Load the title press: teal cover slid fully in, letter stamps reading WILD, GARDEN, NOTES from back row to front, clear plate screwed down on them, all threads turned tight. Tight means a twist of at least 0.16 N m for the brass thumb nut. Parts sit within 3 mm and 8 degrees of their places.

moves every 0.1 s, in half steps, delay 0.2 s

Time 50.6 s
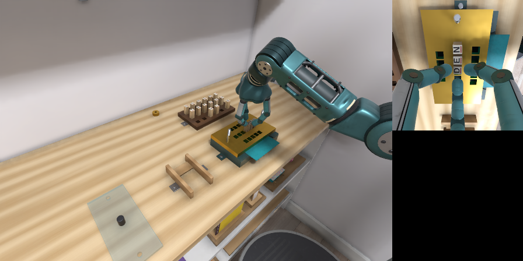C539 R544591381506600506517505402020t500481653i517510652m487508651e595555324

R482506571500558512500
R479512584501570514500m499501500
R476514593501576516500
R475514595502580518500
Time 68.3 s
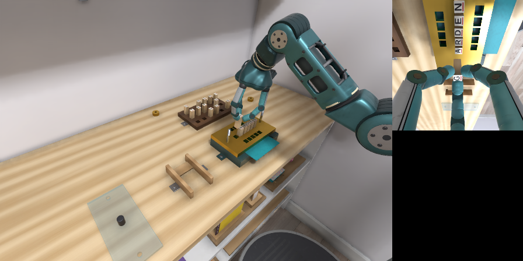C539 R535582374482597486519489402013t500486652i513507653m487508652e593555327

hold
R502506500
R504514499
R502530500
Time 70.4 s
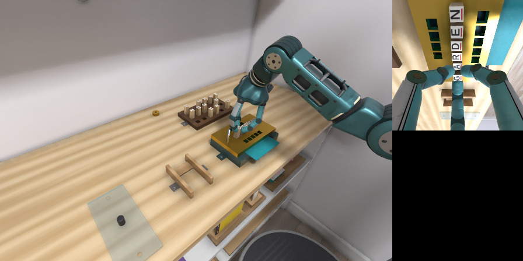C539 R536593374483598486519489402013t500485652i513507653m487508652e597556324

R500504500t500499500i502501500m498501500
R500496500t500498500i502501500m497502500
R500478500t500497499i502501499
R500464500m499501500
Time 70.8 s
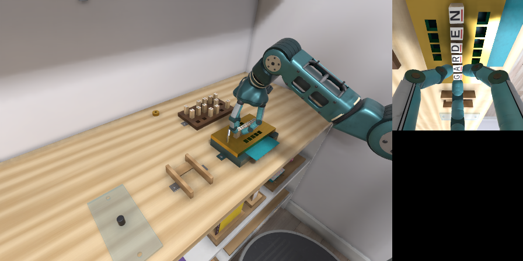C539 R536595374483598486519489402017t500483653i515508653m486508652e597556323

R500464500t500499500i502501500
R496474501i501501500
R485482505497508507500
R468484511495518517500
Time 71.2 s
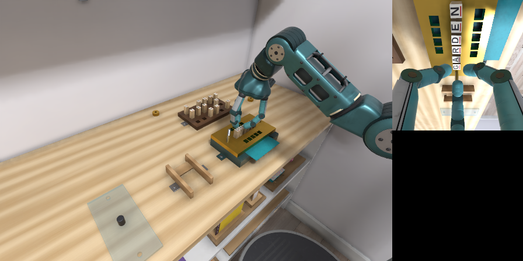C539 R536588373483598486519489402022t500481652i517510652m483510652e596556325

R441474520490536533500
R416460530485550546500
R404446540480558553500
R406438548477558556500
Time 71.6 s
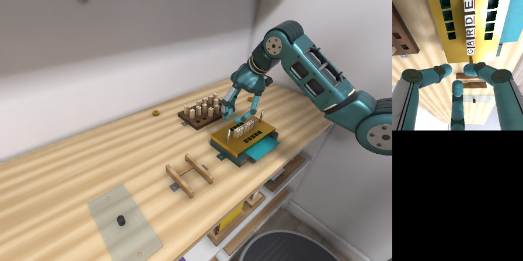C539 R526583376464592486503486401022t500481652i517510652m483510652e593555327

R411430555475558558500
R421426561473560559500
R430422568471560559500
R437420572467560560500
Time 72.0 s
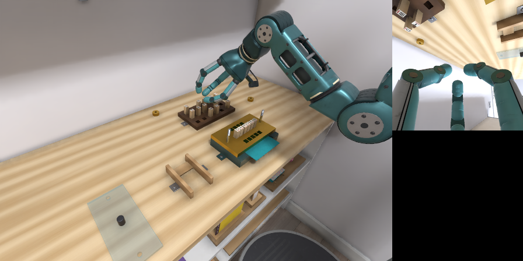C539 R506569387427568496473465410022t500481652i517510652m483510652e587554333

R447420578464560563500
R457422587462562563500
R471428596456564564500
R482434602450566565500
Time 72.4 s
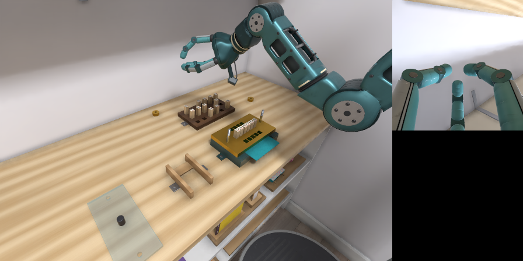C539 R493552404408533520462431438022t500481652i517510652m483510652e582551339

R497448605446568566500
R509464604444568565500
R519486600442568563500
R526504597439568560500
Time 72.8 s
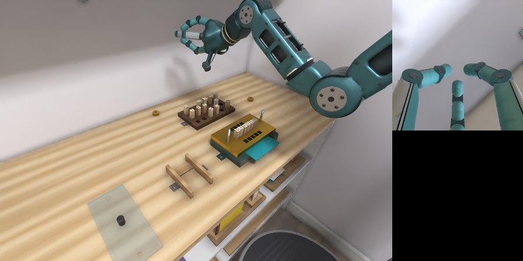C539 R490540423415507552478405477022t500481652i517510652m483510652e576548346

R534526587436568558500
R541544577434568557500
R544564562431568553500
R545576550431568549500
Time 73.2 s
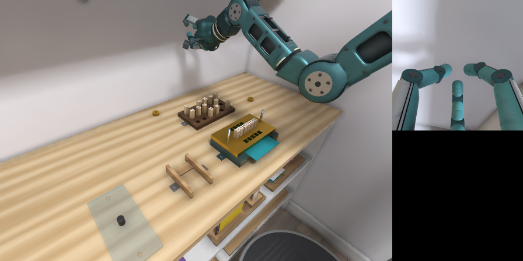C539 R496540444447506585522404520022t500481652i517510652m483510652e572543353

R543590530430570547500
R542596516432572545500
R538602496429572541500
R535604481428572539500
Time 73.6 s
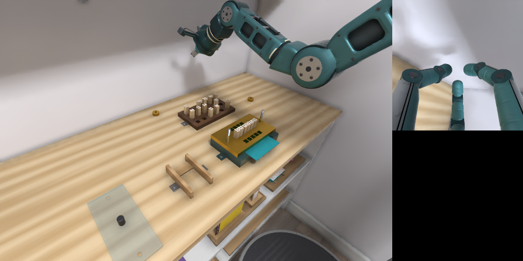C539 R507559455489543590573442537022t500481652i517510652m483510652e568538360

R529600463430576537500
R523594452430578535500
R515582442433576530500
R508568439438570527500
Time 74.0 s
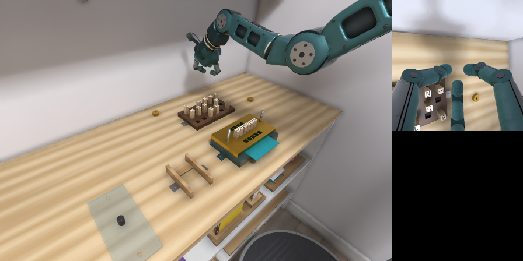C539 R515581449512581557597479509022t500481652i517510652m483510652e566533366

R502546451453554520500
R501530467470536512500
R501524484485516505500
R501528494
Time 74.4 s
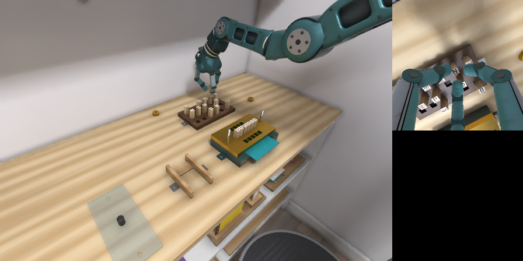C539 R516594438513598517596492473022t500481652i517510652m483510652e564528371

R500530500500500500500
R500530500
R498518500
hold
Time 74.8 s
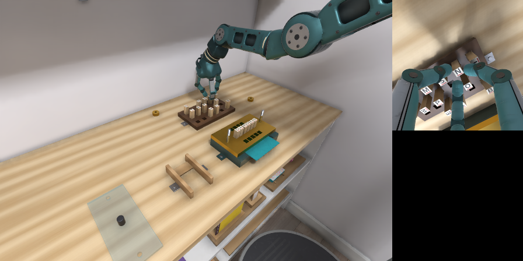C539 R516600436512599510594492466022t500481652i517510652m483510652e564526372

hold
hold
hold
Rt500505500i496498500m503498500
hold
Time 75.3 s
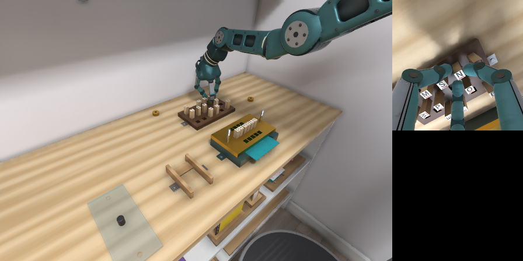C539 R516602436512599510594492466022t500481652i517510652m483510652e563525373

Rt500505500i496498500m503498500
Rt500505500i496497500m504498500
Rt500502499i497498499m502499499
Rt500505497i493496496m506496497
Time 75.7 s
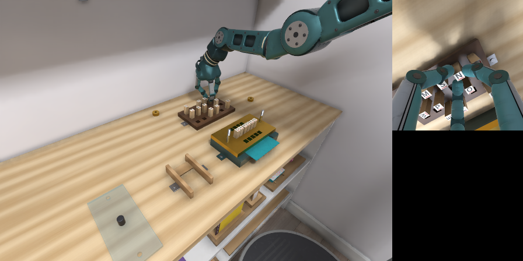C539 R516602436512599510594492467015t500485653i514508653m486508652e563525373

Rt500506496i491495494m508495495
hold
R500488500i493496496
R500468500
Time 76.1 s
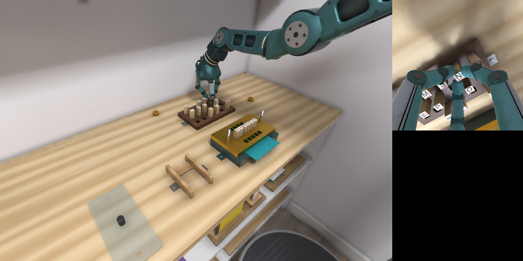C539 R516602436512599510594492467013t500486652i513507652m486508652e563525373

R502442498
R506418489
R513420465
R525442432
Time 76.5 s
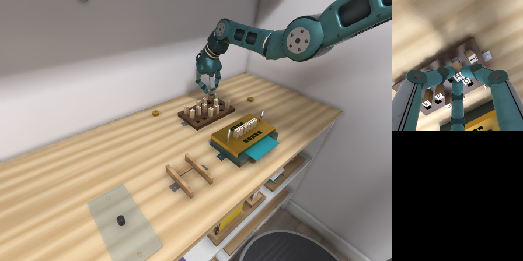C539 R516593436512599510594492467013t500486652i513507652m486508652e564528371

R537472402
R545490382
R547500372
R548502367
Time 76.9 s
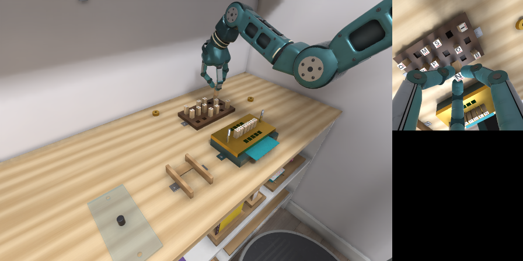C539 R521583424511599511594493467013t500486652i513507652m486508652e570539360

R549502369
R549502369i494497498m508495496
R547502372
R544502377
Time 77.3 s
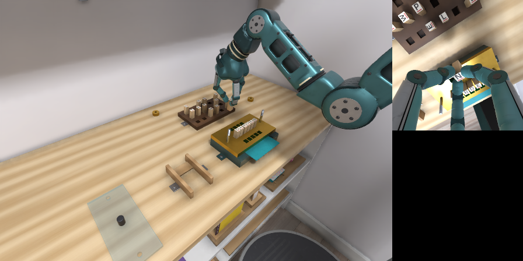C539 R532582393511599511594493467013t500486652i513507652m486508652e582551340

R537502401i493497497
R527502431
R514502460
hold
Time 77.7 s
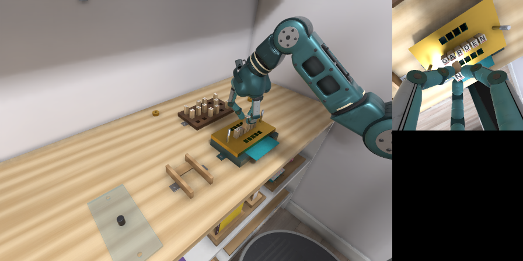C539 R540582371512599511594493466013t500486652i513507652m486508652e595555325

hold
hold
hold
R501506504493506504500
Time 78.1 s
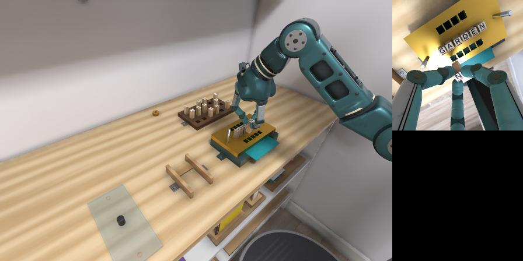C539 R541583367512599510594492466013t500486652i513507652m486508652e598556322

R501512506487512505500i493497497m508495496
R501530506489510504500i493497497m508495496
R498544502i493497497m508494496
R500546500i493497496
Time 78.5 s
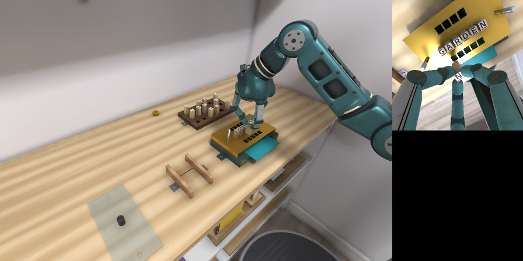C539 R541584368510599504592492462013t500486652i513507652m486508652e598556322

R500536500i493497496m508494495
R502522500i493498496m508494495
Ri493498497m508495496
Ri493498497m508495496
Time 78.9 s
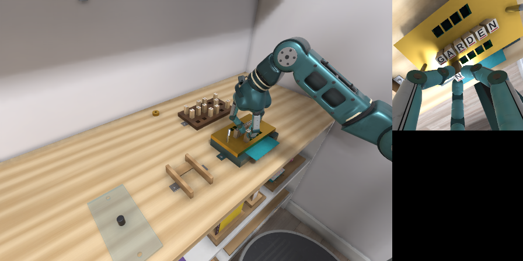C539 R541593368510599503592492462013t500486652i513507652m486508652e600556321

Ri493498497m508494496
R500500500t500503499i495498498m506496497
R500504500t500501499i498499499m502499499
R500506500t500499500i501500500m499500500
R500508500t500499500i501501500m499501500
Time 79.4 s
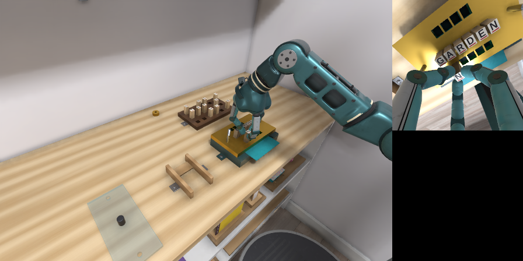C539 R541593368510599503592492462013t500486652i513507652m486508652e600556320

R500506500t500498500i502501500m499501500
Rt500498500i502501500m498501500
R500496500
R500480500t500498500m499500500
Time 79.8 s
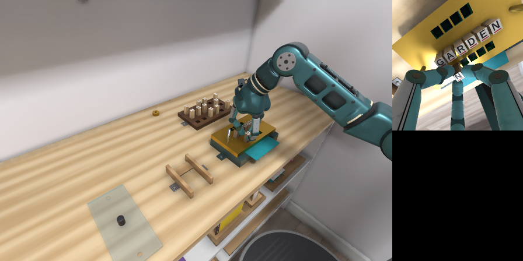C539 R541595368510599503592492462016t500485652i514508652m484509652e601556320

R498464502t500498500i501501500
R495466515t500498500
R489480535502500500500
R477498568502498498500
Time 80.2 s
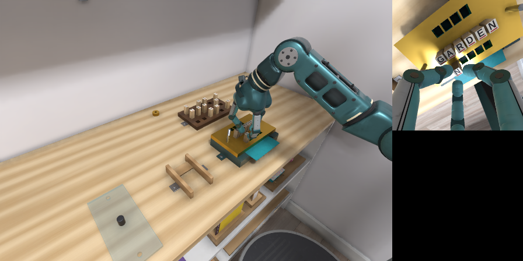C539 R541591368510599503592492462020t500482652i516509652m483510652e600556321

R467508599504496497500t500499500
R461512618
R458514625504498499500
R459514629506496499500
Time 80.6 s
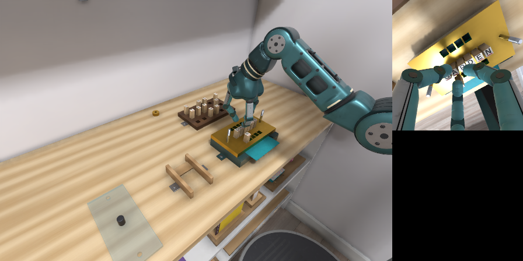C539 R538589378511599504592492462021t500481652i516509652m483510652e591555329

R459514629506496501500
R460514625506496501500
R461514618506496501500
R468512594
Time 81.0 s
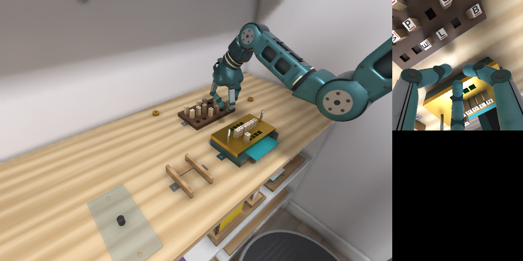C539 R530592404512599506593491464022t500480652i516509652m483510652e579548347

R477512566504498501500
R489520535
R496528511
R500530500
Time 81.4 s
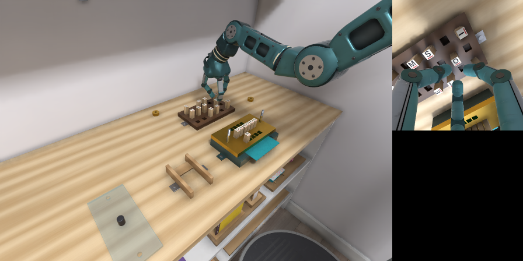C539 R523595426512599509594491466022t500480652i516509652m483510652e571537363

R500524500
R500516500
hold
hold
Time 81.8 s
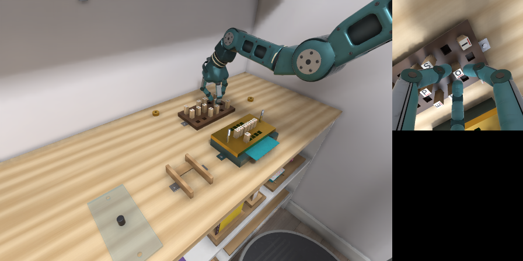C539 R522600429512599510594492466022t500480652i516509652m483510652e570536364

hold
hold
Rt500502500i498499500m502499500
Rt500504500i497498500m504498500
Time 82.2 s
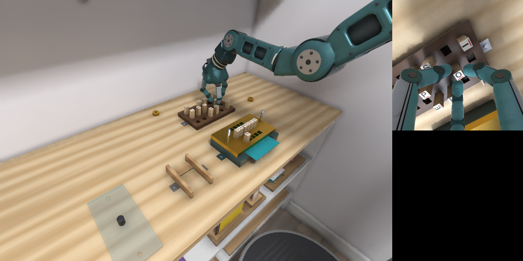C539 R522602429512599510594492466022t500480652i516509652m483510652e570536364

hold
R498498500t500504500i496498500m504498500
Rt500504500i496498500m504498500
Rt500501499i498499499m503499499
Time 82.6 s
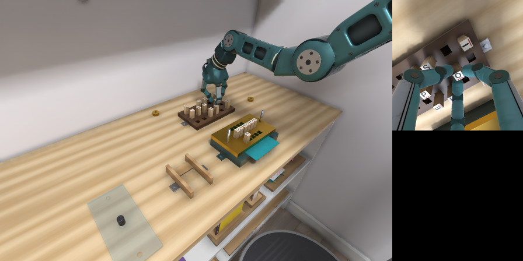C539 R522602429512599510594492466017t500483652i515508652m485508652e570536364

Rt500504497i494497496m507496496
Rt500506497i492496495m509495495
R500498500m508496495
R502484500i494496497m507496496
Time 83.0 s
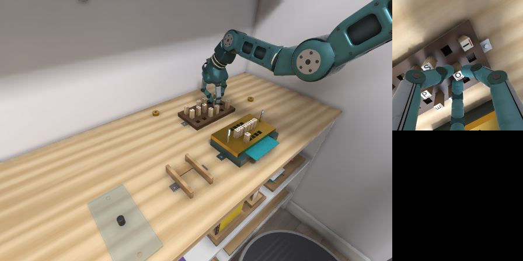C539 R522602429512599510594492466014t500484652i513508652m487508653e570536364

R502464500
R501436496
R503418487
R513426463
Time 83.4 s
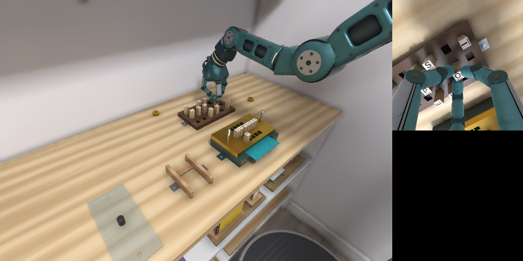C539 R522598429512599510594493466013t500485652i513507652m487507652e570537364

R524448438
R535474411
R543492391
R547502382
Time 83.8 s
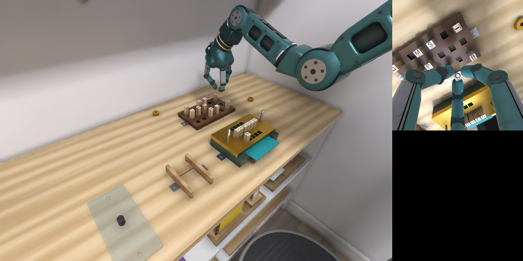C539 R525584422511599511594493466013t500485652i513507652m487507652e573541358

R547502380
R545502380
R545502382
R542502389
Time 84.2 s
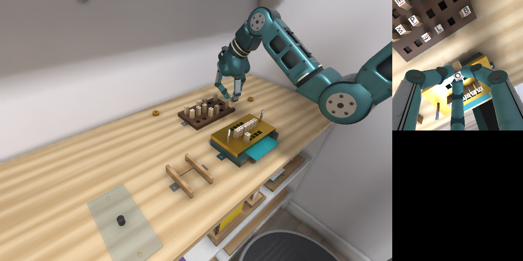C539 R532582402511599511594493466013t500485652i513507652m487507652e583551341

R539502400
R530502426
R519502453
R508502480
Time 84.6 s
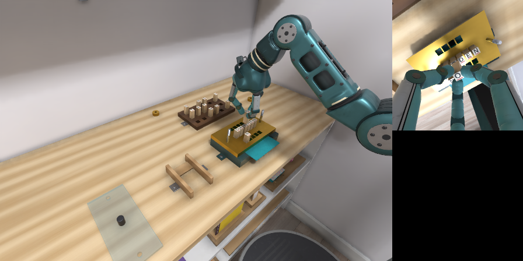C539 R542582376511599511594493466013t500485652i513507652m487507652e595555325

R501502494
hold
hold
R502504502495498507500
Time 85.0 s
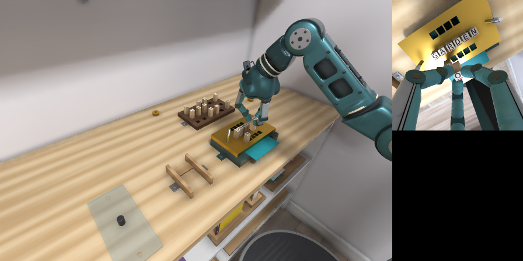C539 R545582370512599511594493466013t500485652i513507652m487507652e599556321

R507512503491498516500
R507530503493498514500
R502544502
R500546500
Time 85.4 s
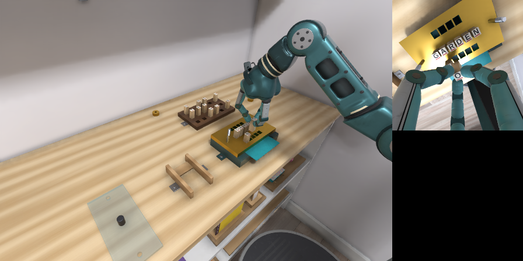C539 R545584370506600507594496467013t500485652i513507652m487507652e601556320

R500536500
R500522500
hold
hold
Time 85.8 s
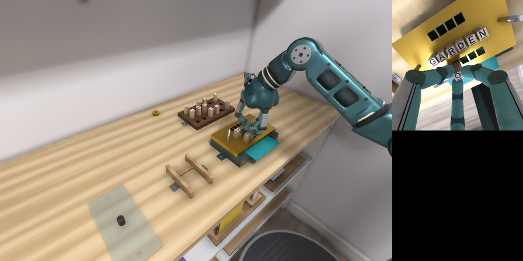C539 R545591370504600506595498468013t500485652i513507652m487507652e604556317

hold
R500502500t500503498i497498498m503497498
R500506500t500499500i499500500m501500500
R500508500i501501500m499500500
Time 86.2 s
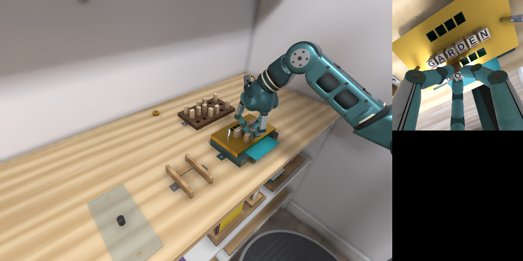C539 R545593370504600506595498468013t500485652i513507652m487507652e604556317

R500508500t500498500i502501500m499501500
Rt500498500i502501500m498501500
R500496500i502501500
R500478500m498501500
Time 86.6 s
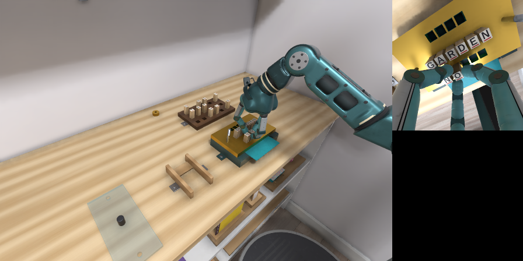C539 R545595370504600506595498468016t500483652i514508652m486508652e604556317

R498464502t500499500
R488468511i501501500
R472480522502500498500m499501500
R445496542i501501501
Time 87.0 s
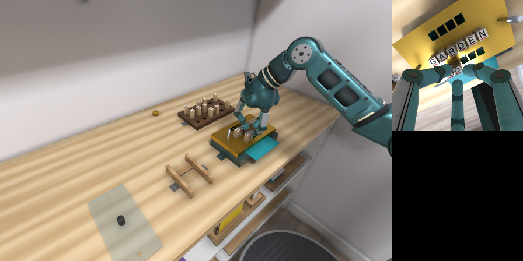C539 R545590371504600506595499468020t500481652i516509652m484509652e603556318

R422508559501500496500
R407514572501502496500
R400516578503502495500
R396516581503500495500
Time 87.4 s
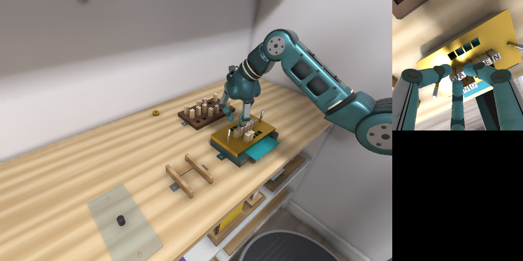C539 R535589379506600507595497468022t500481652i517510653m483510652e593555327

R398514580504500497500
R402514580504500497500
R409514572504500497500
R428512556504500499500
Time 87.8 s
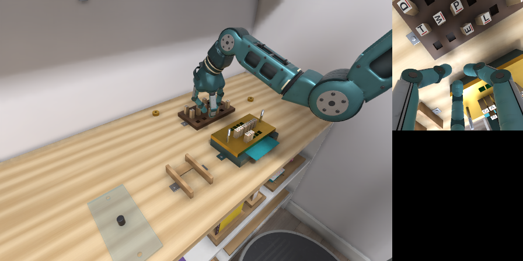C539 R512593397510599508594493467022t500481652i517510653m483510652e574548343

R451512539
R475520519502500502500
R491528508
R500530500
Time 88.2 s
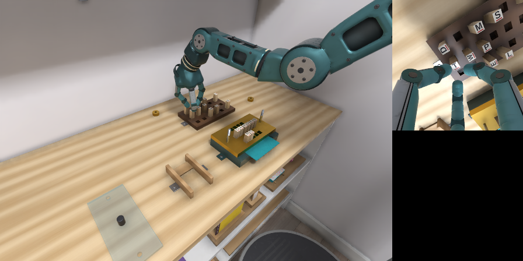C539 R498596408512599510594491466022t500481652i517510653m483510652e559536354

R500524500
R502516500
R500506500
hold
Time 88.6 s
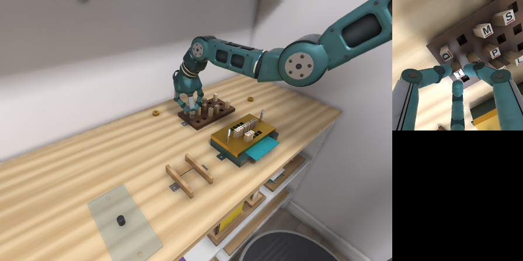C539 R498601408512599510594492466022t500481652i517510653m483510652e558535355

hold
hold
hold
Rt500503500i497498500m502499500
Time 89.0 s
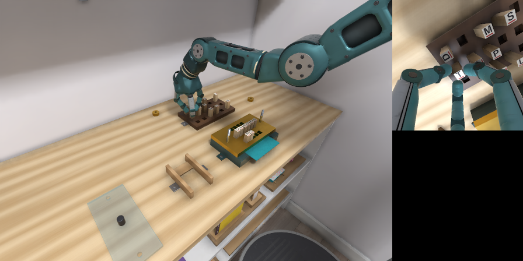C539 R498602408512599510594492466022t500481652i517510653m483510652e558535355

Rt500505500i495497500m504498500
hold
Rt500505500i495497499m504497500
Rt500501499i498499498m502499499
Rt500504498i494496497m506497497
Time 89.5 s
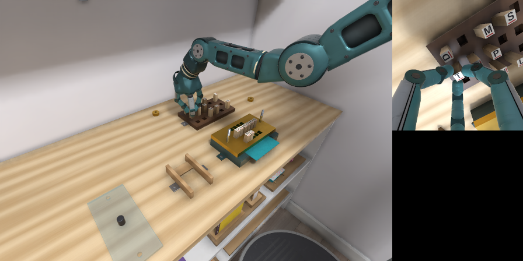C539 R498602408512599510594492466016t500484653i514508653m485508653e558535355

R500498500t500506497i491495495m509495495
R500484500
R500464500t500506497
R504436499
